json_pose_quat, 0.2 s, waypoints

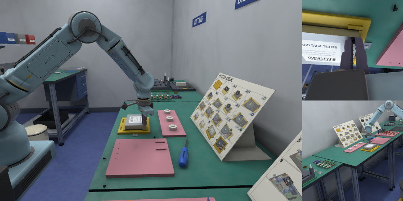R 294 -488 873, 0 0 -100, -94 -33 0, 5. Base. Camera -508 -496 1219, 96 -3 -29, -3 -100 0
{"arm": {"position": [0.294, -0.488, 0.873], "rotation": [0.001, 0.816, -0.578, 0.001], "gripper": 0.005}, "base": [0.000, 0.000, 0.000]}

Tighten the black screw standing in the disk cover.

{"arm": {"position": [0.294, -0.488, 0.867], "rotation": [-0.002, 0.642, -0.767, -0.003], "gripper": 0.000}}
